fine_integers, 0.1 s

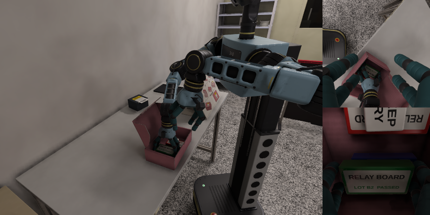R 442 99 859, 9 15 -99, -84 54 0, 108, tips 18 -62 132, 19 62 132, -19 61 132, -19 -61 132. L 395 299 1145, 21 0 -98, 97 11 21, 52, tips 19 34 131, 19 -34 131, -19 -34 131, -19 34 131. Base. Camera 505 816 1501, -6 -88 -48, -99 9 -5
44224,9889,85924,-14407,26184,1276,10820,1830,-6233,13192,1857,6207,13218,-1857,6093,13210,-1857,-6138,13218,39549,29855,114516,19877,22180,2108,5241,1856,3413,13129,1857,-3448,13114,-1857,-3431,13092,-1857,3403,13077,0,0,0

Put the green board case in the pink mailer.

44217,9902,85876,-14395,26171,1246,10954,1831,-6258,13197,1857,6325,13204,-1857,6121,13217,-1857,-6165,13224,39556,29876,114511,19884,22186,2113,5263,1856,3451,13131,1857,-3482,13098,-1857,-3434,13087,-1857,3458,13076,-11,-13,0
